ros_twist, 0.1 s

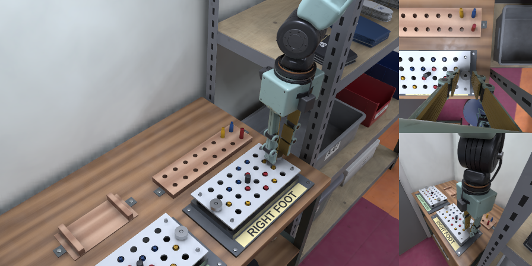R 674 357 935, 0 0 -100, 7 -100 0, 37. Base. Camera 153 949 1688, 61 -41 -68, -54 -84 1

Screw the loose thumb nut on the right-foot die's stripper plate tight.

twist: {linear: {x: 0.000, y: 0.000, z: 0.000}, angular: {x: 0.00, y: 0.00, z: 0.03}}
gripper: {position: 0.024}
cmd_vel: {linear: {x: 0.000, y: 0.000}, angular: {z: 0.00}}
